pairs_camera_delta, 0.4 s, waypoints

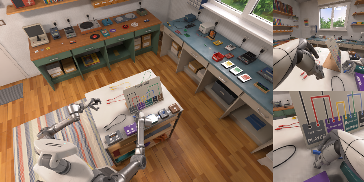R -18 272 1553, -59 39 70, 20 -78 60, 7, tips 17 34 122, 18 67 123, 7 47 81, -11 44 71. L -334 135 1362, 72 40 56, -33 92 -23, 14, tips 16 -29 122, 18 -72 124, 7 -47 80, -11 -44 71. Base. Camera 1408, -2 -61 -79

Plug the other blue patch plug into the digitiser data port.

R: position x=+0 y=+2 z=+4 rotation rx=+0.1 ry=+0.0 rz=+0.0 grip=-1 thumb thumb_x=+0 thumb_y=+1 thumb_z=+0 index index_x=+0 index_y=-1 index_z=+0 middle middle_x=+0 middle_y=+0 middle_z=-1 ring ring_x=+0 ring_y=+0 ring_z=-1 | L: position x=+0 y=+0 z=+0 grip=-1 thumb thumb_x=+0 thumb_y=+0 thumb_z=+0 index index_x=+0 index_y=+1 index_z=+0 middle middle_x=+0 middle_y=-1 middle_z=+1 ring ring_x=+0 ring_y=+0 ring_z=+0 | base forward=+0 left=+0 turn_left=+0.0
